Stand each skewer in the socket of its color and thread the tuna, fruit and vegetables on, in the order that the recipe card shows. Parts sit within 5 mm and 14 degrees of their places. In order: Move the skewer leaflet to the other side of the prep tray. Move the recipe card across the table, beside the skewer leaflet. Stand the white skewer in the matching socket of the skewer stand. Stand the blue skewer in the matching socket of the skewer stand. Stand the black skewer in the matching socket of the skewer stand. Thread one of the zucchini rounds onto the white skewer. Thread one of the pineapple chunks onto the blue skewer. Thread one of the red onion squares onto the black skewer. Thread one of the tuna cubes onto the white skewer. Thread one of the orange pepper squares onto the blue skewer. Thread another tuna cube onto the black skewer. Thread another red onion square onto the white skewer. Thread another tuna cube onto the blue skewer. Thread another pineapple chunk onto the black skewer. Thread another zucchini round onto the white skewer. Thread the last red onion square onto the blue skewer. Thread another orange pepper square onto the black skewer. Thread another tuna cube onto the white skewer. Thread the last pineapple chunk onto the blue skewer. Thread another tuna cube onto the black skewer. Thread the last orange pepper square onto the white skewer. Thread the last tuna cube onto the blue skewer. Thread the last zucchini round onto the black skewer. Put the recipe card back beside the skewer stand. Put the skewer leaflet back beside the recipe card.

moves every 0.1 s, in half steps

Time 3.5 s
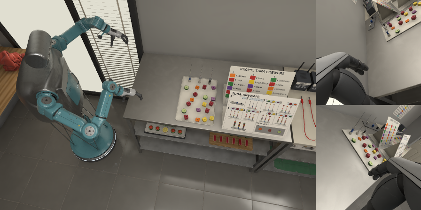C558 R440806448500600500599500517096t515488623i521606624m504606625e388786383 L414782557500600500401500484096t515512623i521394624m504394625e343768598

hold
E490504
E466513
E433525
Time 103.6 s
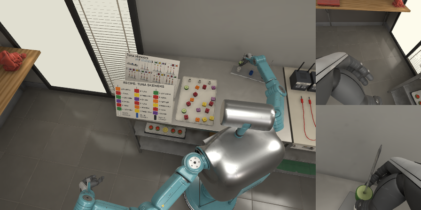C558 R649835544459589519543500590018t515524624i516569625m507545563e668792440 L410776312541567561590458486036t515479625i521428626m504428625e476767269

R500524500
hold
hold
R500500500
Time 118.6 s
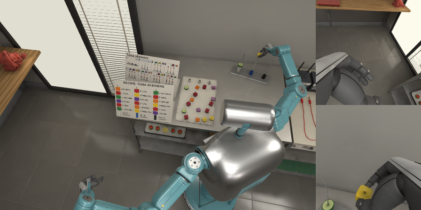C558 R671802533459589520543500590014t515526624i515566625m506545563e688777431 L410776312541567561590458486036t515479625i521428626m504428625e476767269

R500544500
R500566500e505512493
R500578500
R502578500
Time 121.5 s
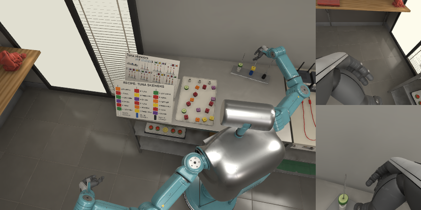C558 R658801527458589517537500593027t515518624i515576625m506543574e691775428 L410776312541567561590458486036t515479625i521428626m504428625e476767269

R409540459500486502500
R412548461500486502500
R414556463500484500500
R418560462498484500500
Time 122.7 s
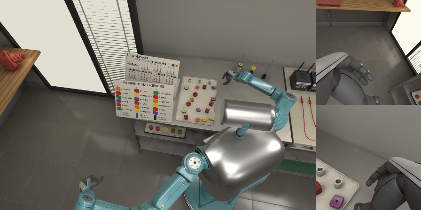C558 R606838503455589502505500600027t515518624i515576625m506543574e682795428 L410776312541567561590458486036t515479625i521428626m504428625e476767269

R447542477500490500500e476526504
R467526484500492500500
R484512493
hold
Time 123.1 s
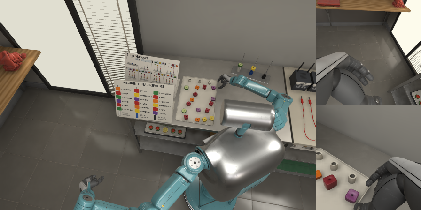C558 R600843500455589501501500600027t515518624i515576625m506543574e678799428 L410776312541567561590458486036t515479625i521428626m504428625e476767269

hold
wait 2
R483510509500498500500
R466520516500494502500
R462526517
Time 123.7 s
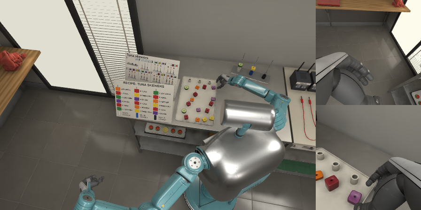C558 R596846501454589500499500600027t515518624i515576625m506543574e675801430 L410776312541567561590458486036t515479625i521428626m504428625e476767269

R472528513
R485534507
R496538501
R500534498
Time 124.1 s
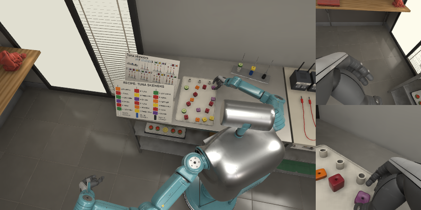C558 R593852503454589499498500600027t515518624i515576625m506543574e670805430 L410776312541567561590458486036t515479625i521428626m504428625e476767269

R502526500
R500514500
hold
hold
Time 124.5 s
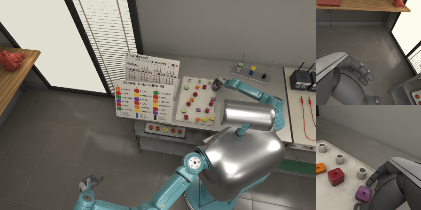C558 R593856503454589499498500600027t515518624i515576625m506543574e669807429 L410776312541567561590458486036t515479625i521428626m504428625e476767269

hold
R500502500
hold
hold
Rt500499501
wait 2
Rt500505500i500495500
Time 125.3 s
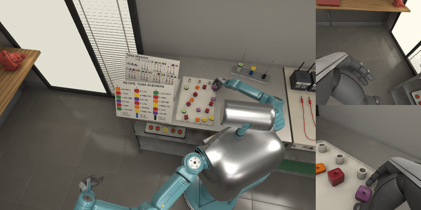C558 R593856503454589499498500600027t515518625i515576625m506543574e669807429 L410776312541567561590458486036t515479625i521428626m504428625e476767269

Rt500511500i500489500
Rt500503500i500496500
Rt500506499i501495499m500500499
Rt500510498i501491498m500500497
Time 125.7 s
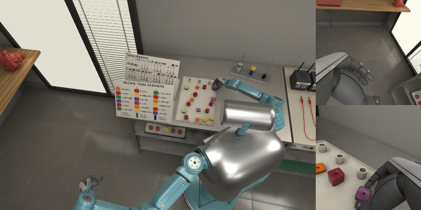C558 R593856503454589499498500600016t516525624i516568625m507543574e669807429 L410776312541567561590458486036t515479625i521428626m504428625e476767269

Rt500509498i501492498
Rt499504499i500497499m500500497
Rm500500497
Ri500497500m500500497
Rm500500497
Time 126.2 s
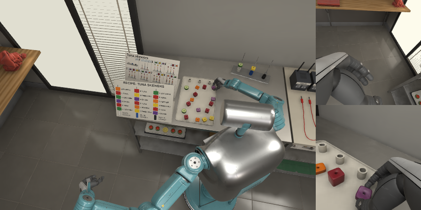C558 R593856503454589499498500600014t516526624i515568625m507543569e669807429 L410776312541567561590458486036t515479625i521428626m504428625e476767269

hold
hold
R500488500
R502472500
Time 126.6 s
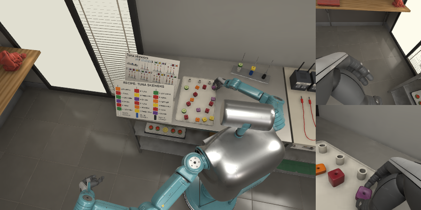C558 R593854503454589500498500600014t515526624i515568625m507543567e670807429 L410776312541567561590458486036t515479625i521428626m504428625e476767269

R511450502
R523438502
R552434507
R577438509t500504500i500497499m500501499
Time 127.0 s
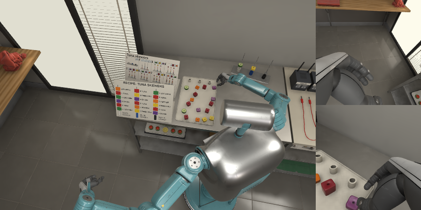C558 R600842504454589500499499600010t515529623i516565625m507543567e675801430 L410776312541567561590458486036t515479625i521428626m504428625e476767269

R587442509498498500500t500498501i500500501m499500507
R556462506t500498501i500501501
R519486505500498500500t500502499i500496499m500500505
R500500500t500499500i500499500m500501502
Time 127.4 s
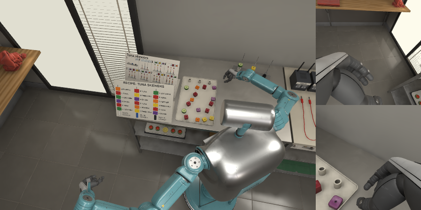C558 R610836505454589499497500600008t515530624i516563625m506543573e684793428 L410776312541567561590458486036t515479625i521428626m504428625e476767269

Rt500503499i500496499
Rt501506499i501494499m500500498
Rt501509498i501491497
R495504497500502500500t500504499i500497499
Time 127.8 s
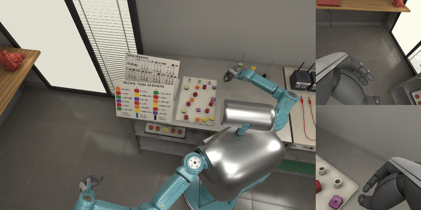C558 R610836505454589499498500600000t516536622i517556623m506543572e684792428 L410776312541567561590458486036t515479625i521428626m504428625e476767269

R491508494500506500500t499492501i499509501m500500501
R481514487500514500500t499482502i499519502m500500502
R472522479500522500500t500482502i499519502m500500502
R467528473500526498500t500488501m500500502
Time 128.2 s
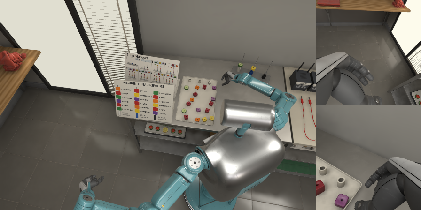C558 R606838502454589503507500600021t515522624i515572625m506543573e682796427 L410776312541567561590458486036t515479625i521428626m504428625e476767269

R465528474500528498500
R472522479500524500500
R481514485500516500500
R491508494
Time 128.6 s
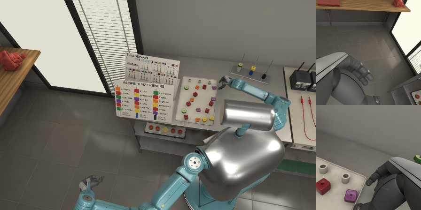C558 R601843498456589511523500597029t515517624i515577626m506543575e677804426 L410776312541567561590458486036t515479625i521428626m504428625e476767269

R496504499500502500500
R500500500
hold
hold
R484512511500498500500
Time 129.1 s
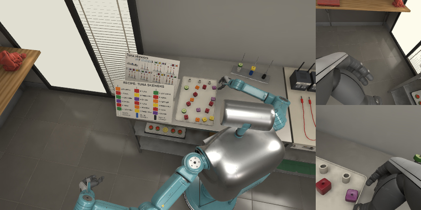C558 R600843498456589511524500597029t515516624i515577626m506543575e676804426 L410776312541567561590458486036t515479625i521428626m504428625e476767269

R468524524
R466528524
R475528519
R487534508
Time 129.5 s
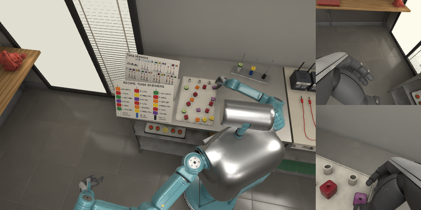C558 R595848502456589510523500597029t515516624i515577626m506543575e669808428 L410776312541567561590458486036t515479625i521428626m504428625e476767269

R496538503t500503500i500497500
R502534500t500509500i500491500
R500526500t500512500i500488500
R500514500t500502500i500497500
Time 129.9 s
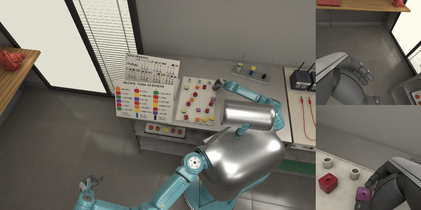C558 R594856503456589511523500597018t515524624i515570626m506543575e667811427 L410776312541567561590458486036t515479625i521428626m504428625e476767269

R500506500t501506499i501494499m500500498
Rt500509498i501491498m500500497
Rt500509498m500500497
Rt500509498i501492498m500500497
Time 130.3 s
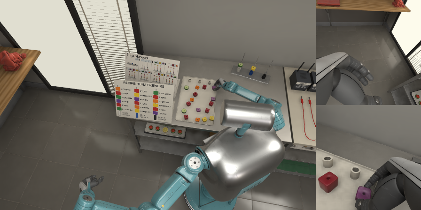C558 R594856503456589511523500597014t516526624i515567625m506543572e667811427 L410776312541567561590458486036t515479625i521428626m504428625e476767269

Rt500509498m500500497
Rt500510498i501490498m500500497
Rm500500497
hold
R500494500m500500497
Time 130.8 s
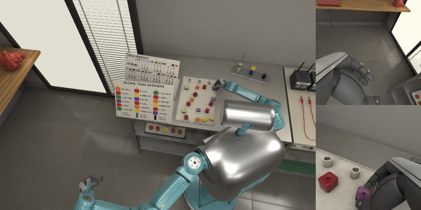C558 R594856503456589511523500597014t516526624i515566625m507544568e667811427 L410776312541567561590458486036t515479625i521428626m504428625e476767269

R500480500
R500452500t500509498i501492498m500500497e510480512
R500426500500502500500t500505499i501495499m500501498e511470518
R500406500500504500500t500504499i501496499m500501499e508468523
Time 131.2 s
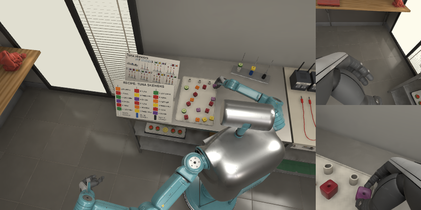C558 R594847502456589511524500597014t516526624i515567626m507544564e668808429 L410776312541567561590458486036t515479625i521428626m504428625e476767269

R500394500500508500500m500501501e500470524
R500388500500510500500t500505499m500500502e495468527
R498384498498510500500t500507499i500494499e487466531
R502388500498512500500i500493498m500500499e483466531
